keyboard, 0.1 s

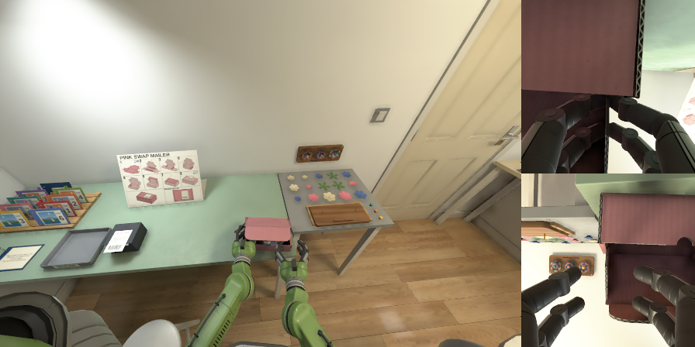R 121 682 340, 7 28 96, -100 6 5, 54, tips 19 -35 147, 18 35 146, -18 34 146, -18 -35 146. L -66 705 430, 1 23 97, -100 4 0, 0, tips 18 5 147, 18 -7 146, -18 -8 146, -18 5 146. Base. Camera 803, 0 65 76, 100 0 0

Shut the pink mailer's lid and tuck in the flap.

R> a2 r6 s4 k4 q2 l5
